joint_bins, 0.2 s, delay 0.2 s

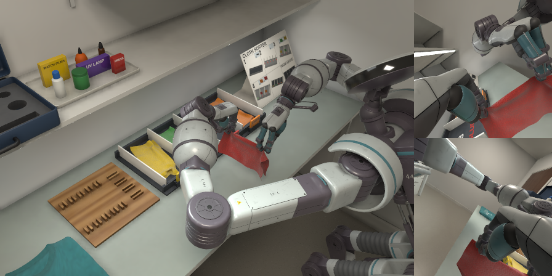R joints 118 33 -76 134 83 -45 12, 435 173 201, -1 34 -94, -4 94 34, 0, tips 19 49 152, 32 55 152, 5 63 156. L joints 127 70 -87 116 136 -54 -55, 610 176 200, 3 -34 -94, -4 94 -35, 0, tips 18 -46 154, 26 -64 155, 7 -60 154. Torso joints 314. Base. Camera -147 1130 1131, 53 -57 -63, -72 -69 2

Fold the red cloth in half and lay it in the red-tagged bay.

125 136 132 123 144 128 108 0 128 128 128 128 128 128 128 128 128 127 118 128 121 127 132 129 0 128 128 128 128 128 128 128 128 128 127 128 128 128
